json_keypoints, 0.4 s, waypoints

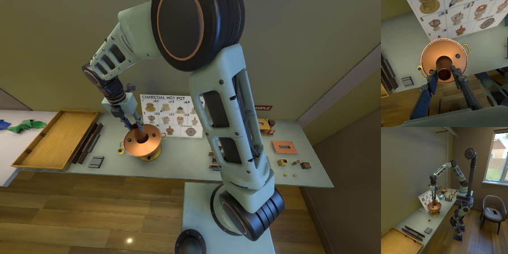R 332 419 1001, 1 -1 -100, 1 -100 1, 41. Base. Camera -7 139 1492, 58 3 -81, 5 -100 0
{"arm": {"points": [331.5, 419.5, 1120.6, 332.1, 449.0, 1000.4, 332.5, 388.4, 1000.8]}, "base": [0.0, 0.0, 0.000]}

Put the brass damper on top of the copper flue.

{"arm": {"points": [332.0, 419.2, 1120.2, 332.5, 456.6, 1000.0, 333.1, 380.8, 1000.3]}}
